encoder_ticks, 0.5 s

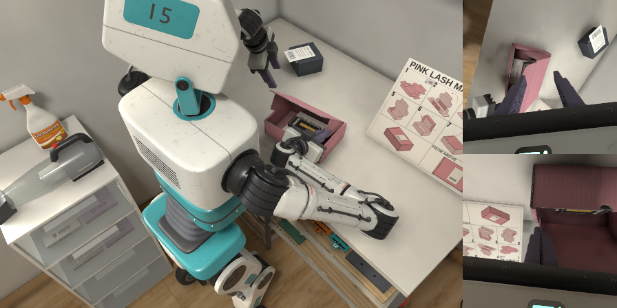R joints 51 40 -91 133 -14 -91 94, 477 -112 118, 90 4 -43, -1 100 7, 2. L joints 107 30 -82 117 87 -97 26, 437 84 283, 39 0 -92, 80 49 34, 60. Torso joints 367. Base. Camera -260 -551 1081, 37 50 -78, 72 -69 -9
2632,2501,1008,3563,1884,1012,3114,2,3264,2393,1113,3384,3042,949,2339,60,367,0,0,2048

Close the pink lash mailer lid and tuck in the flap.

2633,2499,1011,3560,1895,1011,3113,0,3270,2191,1086,3166,3044,951,2094,60,368,0,0,2048
